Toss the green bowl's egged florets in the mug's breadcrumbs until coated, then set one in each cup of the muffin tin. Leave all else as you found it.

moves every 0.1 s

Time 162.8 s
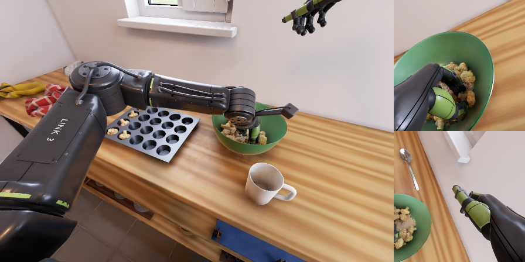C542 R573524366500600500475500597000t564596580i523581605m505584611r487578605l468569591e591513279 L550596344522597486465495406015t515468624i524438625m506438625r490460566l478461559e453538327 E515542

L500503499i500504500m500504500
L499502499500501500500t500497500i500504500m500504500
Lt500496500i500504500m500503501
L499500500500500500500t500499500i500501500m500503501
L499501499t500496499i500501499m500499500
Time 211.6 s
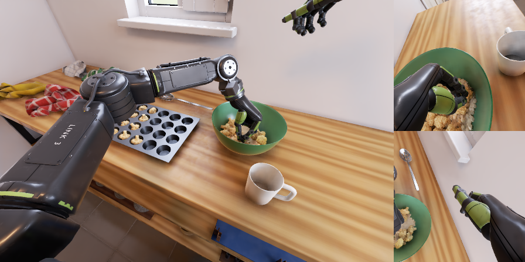C542 R573524366500600500475500597000t564596580i523581605m505584611r487578605l468569591e591513278 L540590345487597478401488509000t515459624i524450625m507450625r490459561l478460555e455544327 E515542

L498499501506491501500t500512501i501487502m501487501r500500502l500500502
L497500502508488502500t500521501i501478501m500479501r500499503l500501504
L497499502509486502500t500522500i501477500m499478500r500499503
L497499502510485502500i499484499m499484500r500500502
L498499502510484502500t500507499r500500502l501500501e495477495
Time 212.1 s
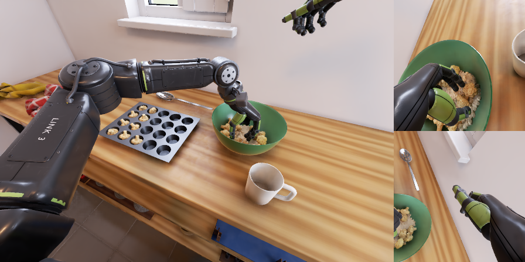C542 R573524366500600500475500597000t564596580i523581605m505584611r487578605l468569591e591513278 L539590347487599491403486482042t515482624i524425626m506425625r490459564l478461559e449537326 E515542

L498499502510484503500r500501501
L498499502510485503500r500501501
L498500502509485502500r500501501
L498500502509485502500
L498500502510485502500
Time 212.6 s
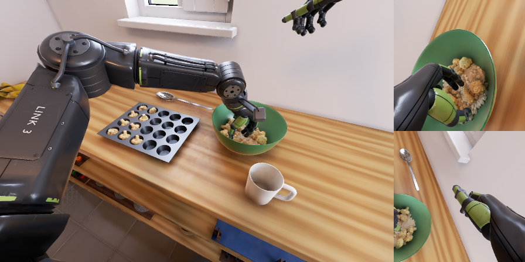C542 R573524366500600500475500597000t564596580i523581605m505584611r487578605l468569591e591513279 L538590349483598505413488452045t515483624i524423626m506423626r490460566l479461559e450525323 E515542

L498499502510485502500
L499499502508486503500
L499500501506489502500
L499500500505493501500
L498499500
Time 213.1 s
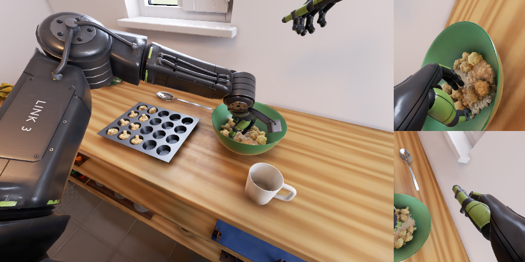C542 R573524366500600500475500597000t564596580i523581605m505584611r487578605l468569591e591513279 L537591351478597513425492434045t515483624i524423626m506423626r490460566l479461559e456519320 E515542

hold
hold
hold
L500499499
hold
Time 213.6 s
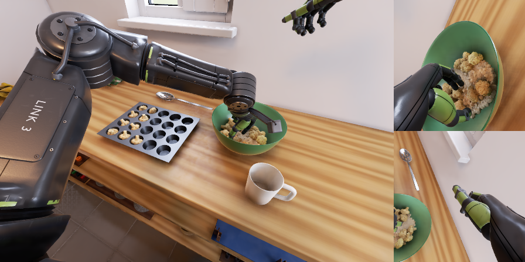C542 R573524366500600500475500597000t564596580i523581605m505584611r487578605l468569591e591513279 L537591351478597513425492434045t515483624i524423626m506423626r490460566l479461559e456519320 E515542

hold
hold
hold
hold
L501499498498501500500
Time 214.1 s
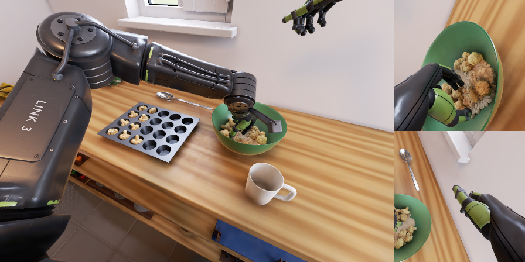C542 R573524366500600500475500597000t564596580i523581605m505584611r487578605l468569591e591513279 L537591351478597513425492434045t515483624i524423626m506423626r490460566l479461559e456519320 E515542

L503499496496504501500
L507499495492507501500
L509498494489509502500
L510498493488510502500
L510498493489510501500e510512504
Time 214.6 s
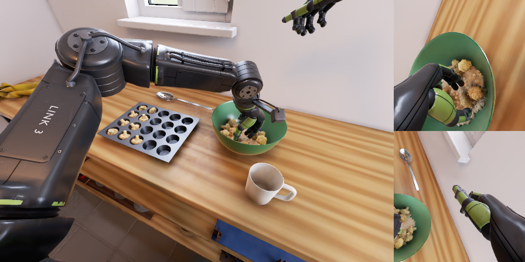C542 R573524366500600500475500597000t564596580i523581605m505584611r487578605l468569591e591513279 L542590347476597499417479449045t515483624i524423626m506423626r490460566l479461559e458524322 E515542

L508499494491508501500
L505499495494506500500
hold
hold
hold
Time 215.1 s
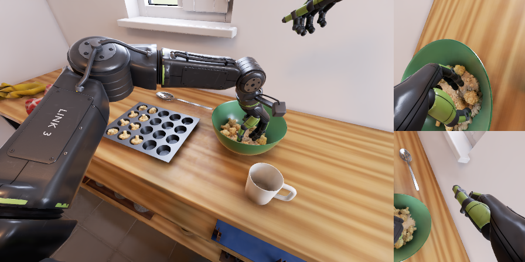C542 R573524366500600500475500597000t564596580i523581605m505584611r487578605l468569591e591513279 L544590346475597493413475457045t515483624i524423626m506423626r490460566l479461559e461527323 E515542

hold
hold
hold
L500507498500500501500
L500516497
L498519497
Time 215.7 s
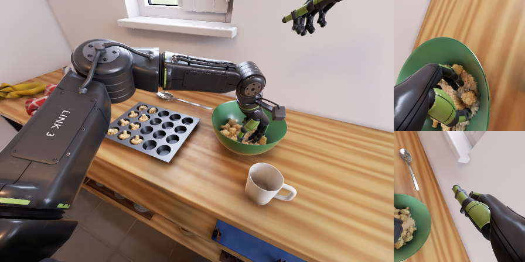C542 R573524366500600500475500597000t564596580i523581605m505584611r487578605l468569591e591513279 L544594345474596493414474457045t515483624i524423626m506423626r490460566l479461559e461529324 E515542

L495517498t500495501i500506500m500506500
L495512499
L497507499t500495500
Lt500495500i500506500m500506500
L499501499t500495500i500506500m500506500
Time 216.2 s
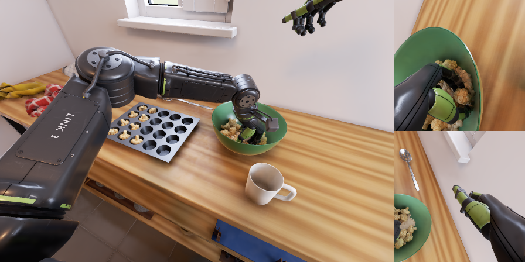C542 R573524366500600500475500597000t564596580i523581605m505584611r487578605l468569591e591513279 L543600345475597493413474457033t515478625i524430626m506430626r490460566l479461559e460532324 E515542

L499500499t500496500i500506500m500506500
L499499499t500500499i500501500m500506500
Lm500506500
Lm500506500
Lm500506499
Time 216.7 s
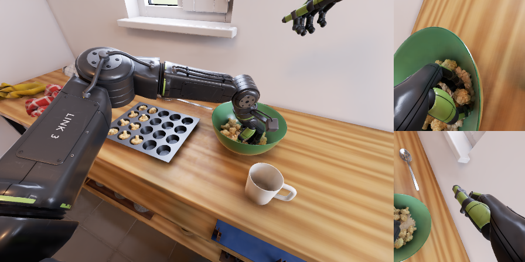C542 R573524366500600500475500597000t564596580i523581605m505584611r487578605l468569591e591513279 L543600345475596493413474457026t515477624i524433626m506440626r490460566l479461559e460532325 E515542

L499498499t500500501m500506500
L499496499m500505500e502496499
L499493499m500503500
L500486499t501494499i499505499m500502499
L499481500t501492499i499506499m500503499r500500497l500500498
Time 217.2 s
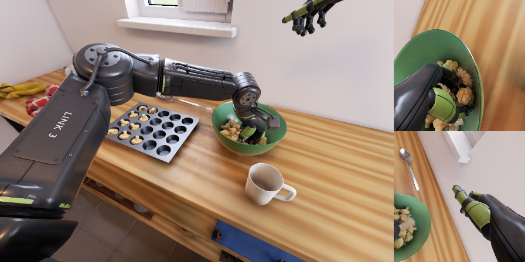C542 R573524366500600500475500597000t564596580i523581605m505584611r487578605l468569591e591513278 L543598345475596493413474457022t515476625i524434626m506446625r490460566l479461559e460530324 E515542

L499477500t501492499i500506499m500503499
L500477499t500496500i500503500m500504500r500500501l500500501
L500485499t499496500i501503500
L499495499i500503501l500500502
Lt500496500i500504500
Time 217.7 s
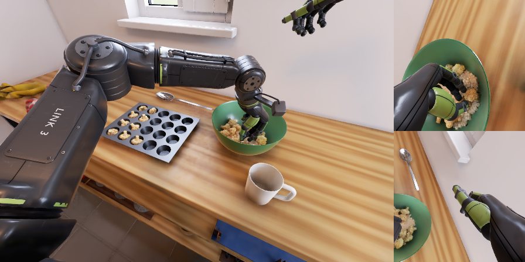C542 R573524366500600500475500597000t564596580i523581605m505584611r487578605l468569591e591513279 L543589345475596493413474457008t515468624i524441625m506450625r490460566l479461560e460527323 E515542

Lt500496500i500504500
Lt500496500i500506500
Lt500496500
Lt500496500i500505500
Lt500496500
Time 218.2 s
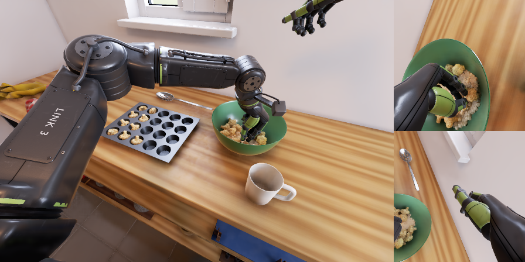C542 R573524366500600500475500597000t564596580i523581605m505584611r487578605l468569591e591513279 L543589345475596493413474457000t515462624i524447626m506450625r490460566l479461560e460527323 E515542

Lt500496500
Lt500496500i500501500
Lt500499500i500501500
L500499501500500498500t500501500i499500500m500499500
L500499503499499496500t500506500i500493500m500493500
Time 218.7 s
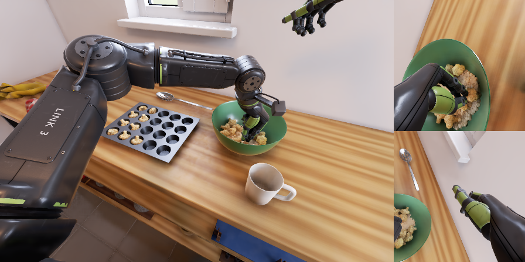C542 R573524366500600500475500597000t564596580i523581605m505584611r487578605l468569591e591513279 L543589345476597493413475457000t515460625i524449626m507449625r490460566l479461560e459527323 E515542

L501499507497499492500t500511500i500487501m500488501
L503499512496498488500t500511500i500486501m500486500
L504500515496498486500i500491500
L504500516496498484500i500496499
L504500516495497483500
